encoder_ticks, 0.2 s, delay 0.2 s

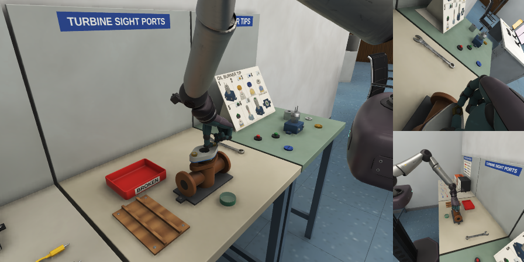R joints -34 69 -37 92 -1 37 109, 535 -53 131, 0 0 -100, -5 -100 0, 6, tips 17 30 107, 18 60 108, 6 43 74, -10 40 66, -21 39 60. Torso joints 922. Base. Camera 121 543 505, 58 -71 -40, -78 -63 -1
1658,2832,1626,3092,2033,2469,3289,6,17,30,107,18,60,108,6,43,74,-10,40,66,-21,39,60,922,0,0,2048

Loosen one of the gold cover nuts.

1638,2803,1611,3239,1888,2129,3110,0,19,44,99,21,47,100,6,43,71,-10,40,63,-21,39,58,922,0,0,2048
